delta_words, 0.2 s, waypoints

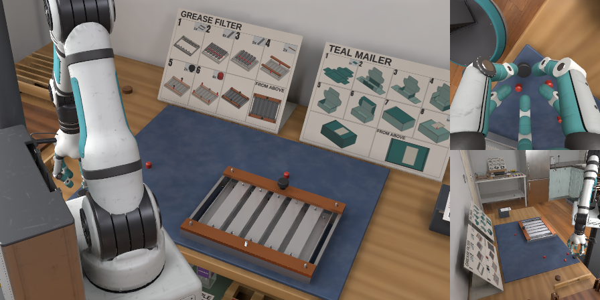R -324 949 1158, 0 100 0, 67 0 74, 44, tips 0 -30 147, 28 -10 146, 17 24 146, -18 24 146, -29 -9 146. Base. Camera 1833, 2 59 81, 100 -4 0

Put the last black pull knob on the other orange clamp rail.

R right 3 down 16 near 1 close 1t500500500i500500500m500500500r500500500l500500500 B500500500
